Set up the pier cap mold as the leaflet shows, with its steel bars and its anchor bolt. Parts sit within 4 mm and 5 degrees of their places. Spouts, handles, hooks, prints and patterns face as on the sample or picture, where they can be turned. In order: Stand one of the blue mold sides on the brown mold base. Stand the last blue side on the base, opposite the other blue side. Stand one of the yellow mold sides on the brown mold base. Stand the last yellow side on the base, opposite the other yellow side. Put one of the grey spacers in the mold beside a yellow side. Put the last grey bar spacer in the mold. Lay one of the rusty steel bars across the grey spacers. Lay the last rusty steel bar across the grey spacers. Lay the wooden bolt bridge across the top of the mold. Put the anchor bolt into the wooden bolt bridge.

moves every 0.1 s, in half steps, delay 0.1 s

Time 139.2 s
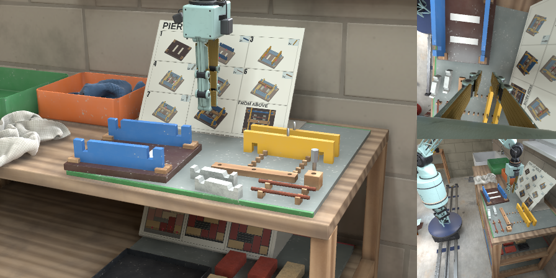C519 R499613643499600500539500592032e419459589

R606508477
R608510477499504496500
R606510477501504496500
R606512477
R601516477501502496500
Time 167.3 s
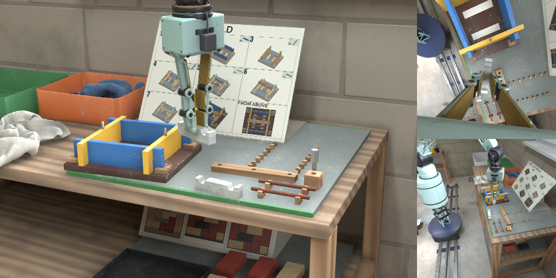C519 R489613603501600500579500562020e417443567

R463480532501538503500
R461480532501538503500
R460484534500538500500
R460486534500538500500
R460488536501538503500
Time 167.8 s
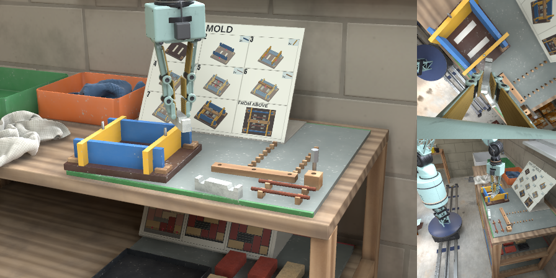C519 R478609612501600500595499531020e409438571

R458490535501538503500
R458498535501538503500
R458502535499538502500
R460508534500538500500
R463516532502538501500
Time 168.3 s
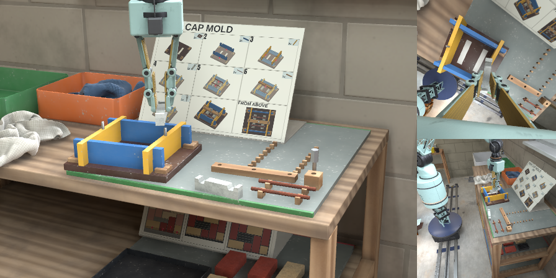C519 R468607621500600499600500496020e402436576

R466530529502538501500
R471540525501536503500
R479556519501526503500
R486564510502516501500
R494560506
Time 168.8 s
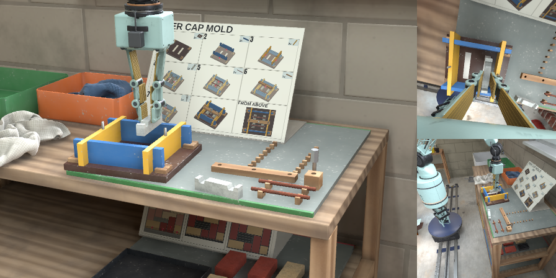C519 R460618628500600499594500467020e402439583

R497542501
R500520500
R500510500
R500500500
hold
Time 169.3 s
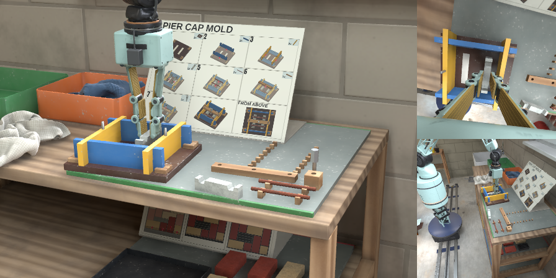C519 R460626628500600500594500465020e406445587

hold
hold
R500510500
R500520500
R500532500
R500534500
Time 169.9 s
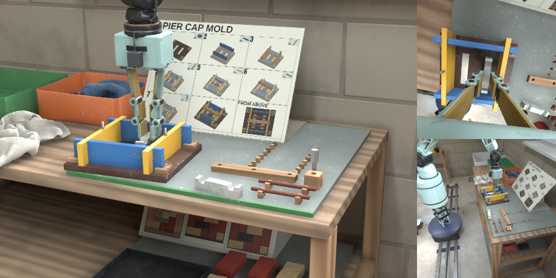C519 R460628628500600500594500465020e407446587

R500526500
R500514500
hold
hold
hold
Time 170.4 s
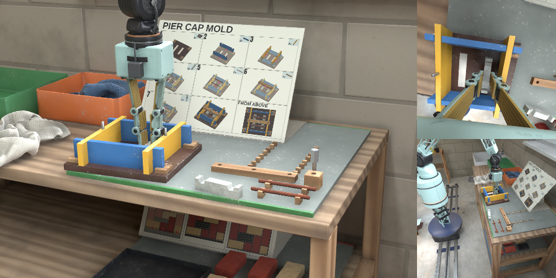C519 R460634628500600500594500465020e409449589

R500502500500500500510
R500502500500500500505
hold
hold
hold
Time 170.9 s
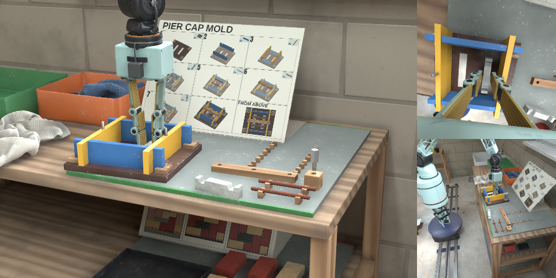C519 R460634628500600500594500465026e409450590

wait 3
R500486500
R500470500
R500444500
R502426501500500500515
R504420495
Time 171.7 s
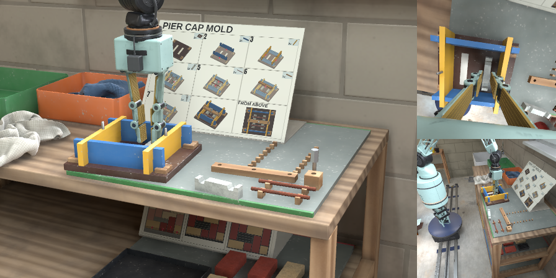C519 R460628628500600500594500465025e407446587

R510430488
R524454472499490502500
R537474457499478502500
R543492449499470502500
R541502450497466501500
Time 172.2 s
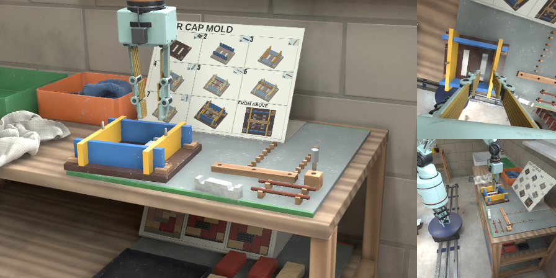C519 R464613623500600501596500472040e402437579

R540508454498462499500
R539510456499462497500
R538510453499462497500
R537512455498462499500
R538514453498462499500
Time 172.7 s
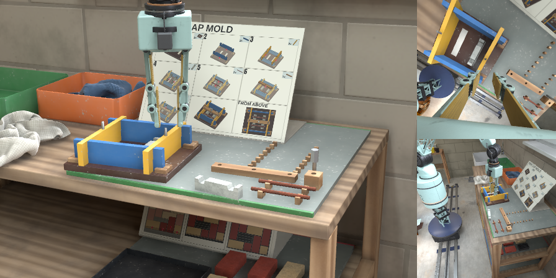C519 R474614610500600501600500505040e409439572

R538516453501462498500
R537516455501462498500
R537516455499464497500
R537518457499464497500
R537518455499462497500
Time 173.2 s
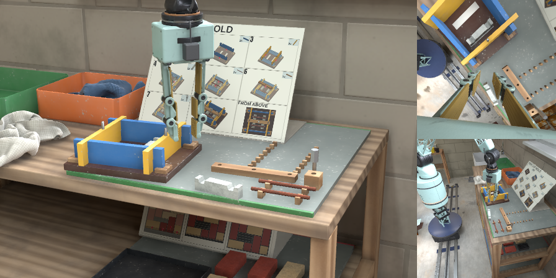C519 R484618598499600501592500539040e417443565

R537518455498462499500
R537520455498462499500
R537520455499462497500
R537522457499464497500
R534526458499466497500
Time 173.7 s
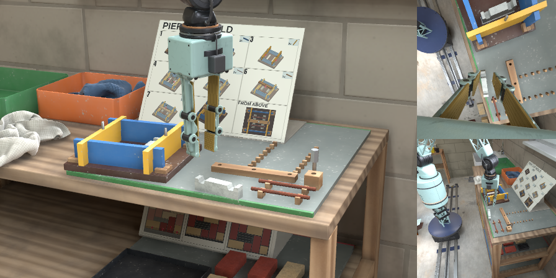C519 R494623586499600500573500569040e424447559

R533530460501468498500
R527530469501480498500
R517528480498490499500
R507518492
R503508497499500497500
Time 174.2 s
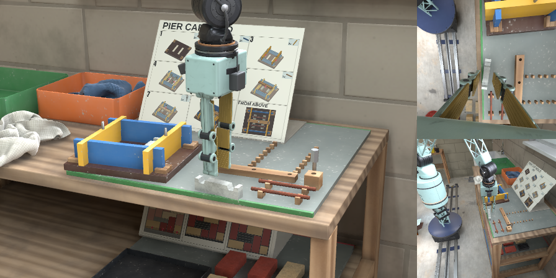C519 R501631578499600501555500584040e432454554

hold
hold
R499508502
R497516501
R498526499
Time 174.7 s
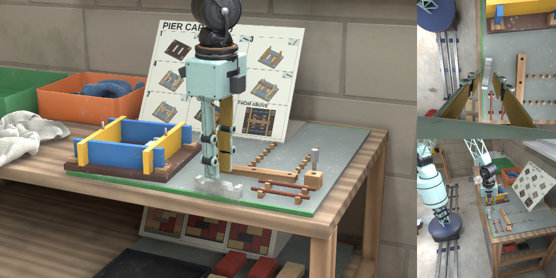C519 R501632577500600500555500584040e432454555

R500526500
R502522501
R500514500
hold
R500502500
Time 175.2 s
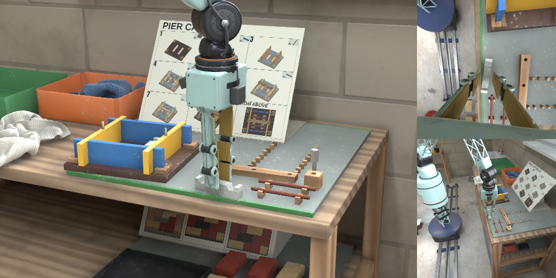C519 R501638577500600500555500584040e435458556

hold
R500500500500500500469
hold
hold
hold
hold
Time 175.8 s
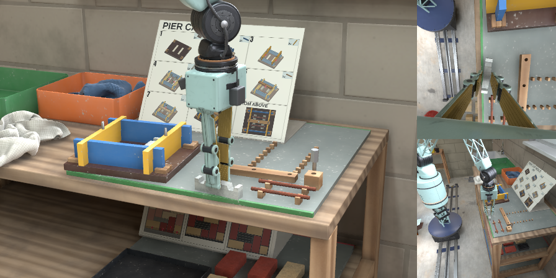C519 R501638577500600500555500584020e435458556

hold
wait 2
R500490500
R500478500
R496454505
R490436512500502500500
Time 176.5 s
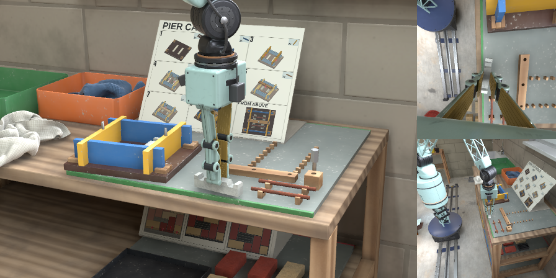C519 R501635577500600500555500584020e434457555

R474424523500510500500
R461428536499520502500
R452440546499528502500
R449454549499534502500
R447466550501536503500
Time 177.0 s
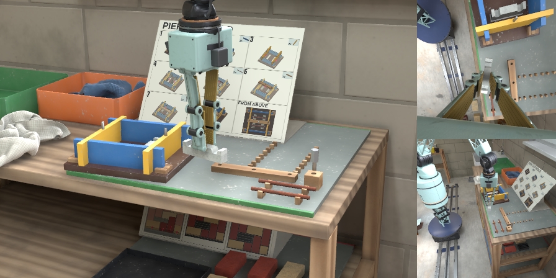C519 R493618586501600500568499573020e422444557

R445474550501536503500
R446478552501536503500
R442482553501538504500
R443486555501538503500
R443488555501536503500
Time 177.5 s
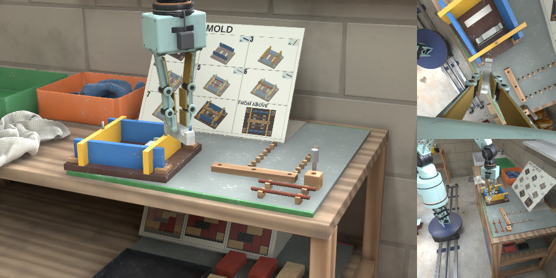C519 R478611599501600500589499546020e411437564

R441488555501536503500
R441488555501536503500
R441490555501536503500
R443494555501536503500
R443498555501536503500
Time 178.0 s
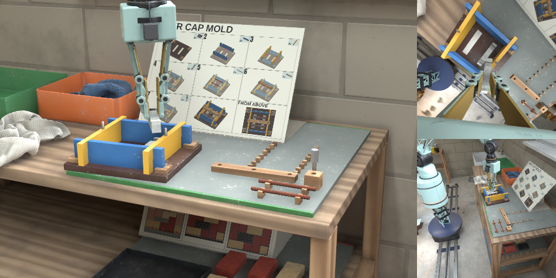C519 R463609614501600499599499514020e401433572

R443500555501536503500
R441508555501536503500
R442514553502538501500
R447528550502538501500
R450540547502534501500
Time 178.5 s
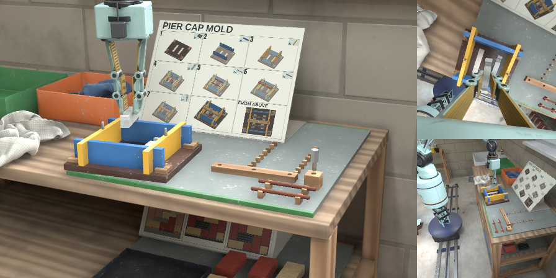C519 R448611628501600499598499480020e393433581

R463554537503524503500
R474558523503514503500
R488550511
R496538505
R500518500
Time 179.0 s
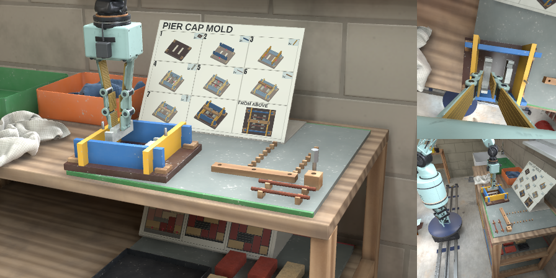C519 R440624636500600500594500465020e394439592

R501508498
hold
hold
hold
R499508502
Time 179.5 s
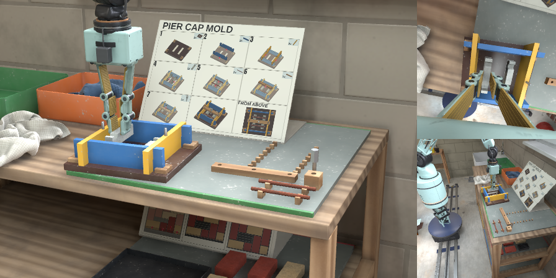C519 R440626635500600500594500465020e396441593

R499520502
R499532502
R500534500
R500526500
R500514500
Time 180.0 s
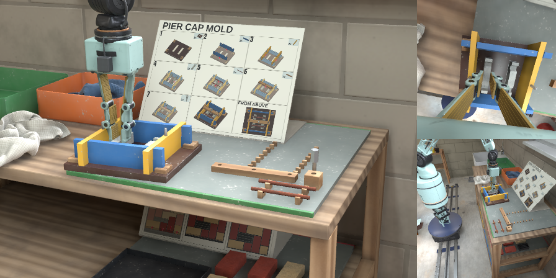C519 R440633636499600500594501465020e398445595

hold
R500502500
hold
hold
R500500500500500500510
R500500500500500500505
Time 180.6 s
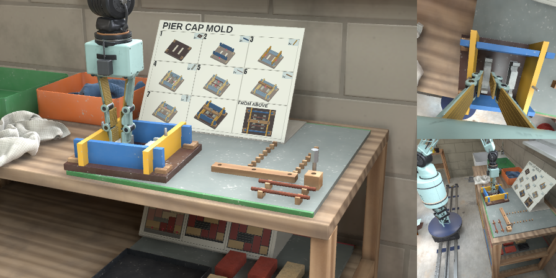C519 R440634636500600500594500465020e399446596

hold
hold
hold
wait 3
R500488500
R503470499
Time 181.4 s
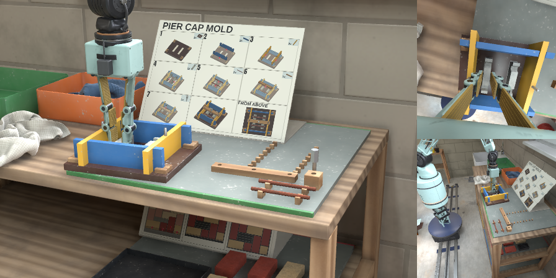C519 R440634636500600500594500465025e399446596

R511442493
R526424485500504500503
R547428471500514500503
R566444462500526500500
R576468457497534501500
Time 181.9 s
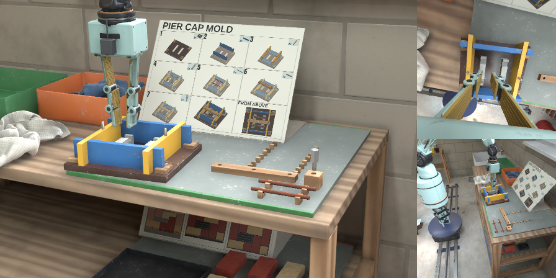C519 R446619633500600501592500461028e395437588

R577482455497538501500
R577496455498540499500
R578502453499540497500
R579506456499540497500
R576510457499540497500
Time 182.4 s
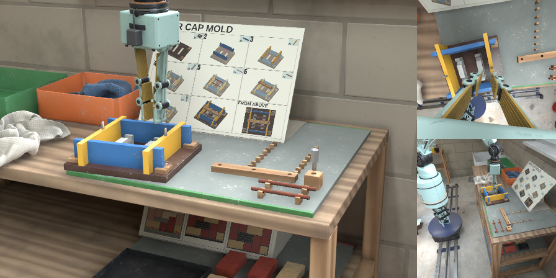C519 R466614621499600500574501433028e404439578

R576510457499538497500
R577510455499538497500
R577510455499540497500
R576512457499540497500
R576512457499538497500
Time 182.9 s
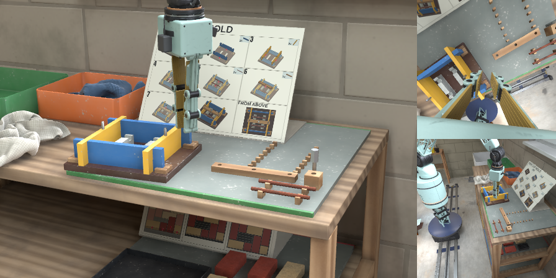C519 R486617609499600500545501411028e416445571

R577512455499538497500
R575512454499540497500
R575510454499540496500
R576512457499538496500
R576512457499538497500
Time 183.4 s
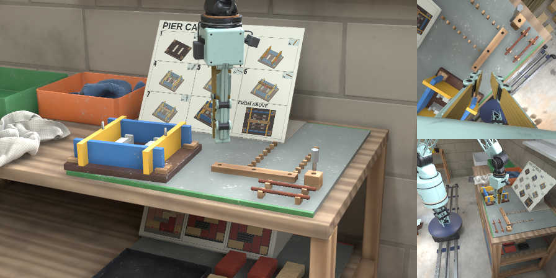C519 R506620597499600500511500401028e428453564

R576514457499540497500
R574516456499540497500
R574520456499538496500
R574524458499536496500
R569532461499532496500
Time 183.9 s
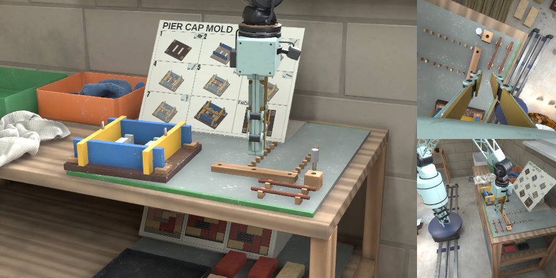C519 R526623586498600500475500403028e440464557

R561538465501524496500
R545540476501514496500
R526534485
R508520496
R500510500499500497500
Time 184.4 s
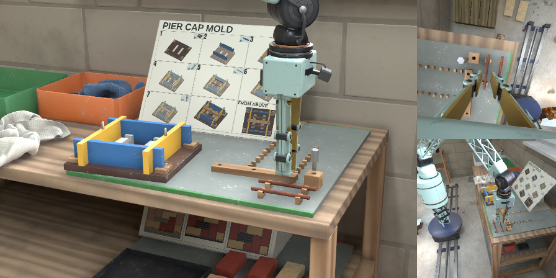C519 R539632578499600501457500410028e449476552

R499502502499500497500
hold
hold
hold
R500508500
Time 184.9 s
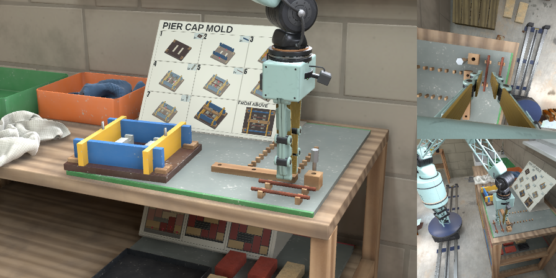C519 R539633578500600500457500410028e449476553

R500518500
R500530500
R499532502
R500526500
R500516500
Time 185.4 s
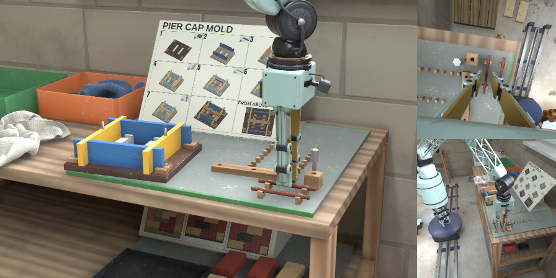C519 R539638578500600500457500410028e451479553

R500508500
hold
hold
R500498500500500500472
hold
